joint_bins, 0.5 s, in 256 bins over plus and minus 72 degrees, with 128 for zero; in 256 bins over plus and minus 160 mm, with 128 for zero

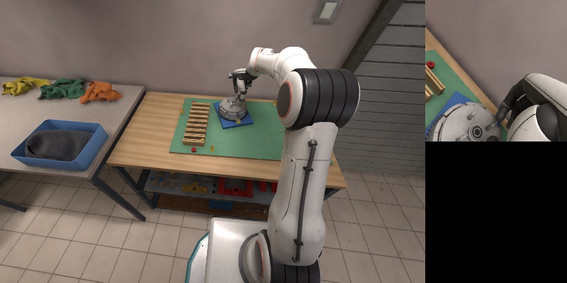R joints -4 29 84 6 35 -32, 787 97 903, 2 0 -100, 96 28 2, 16, tips 25 40 155, 25 94 157, 9 62 105, -14 57 94, -30 55 85. Torso joints 406. Base. Head 5 52. Camera 17 164 1466, 62 6 -78, 9 -100 0

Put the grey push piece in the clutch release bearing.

135 126 130 84 126 196 30 128 128 128 128 128 128 128 128 128 128 128 128 128 128 128 128 128 128 128 128 128
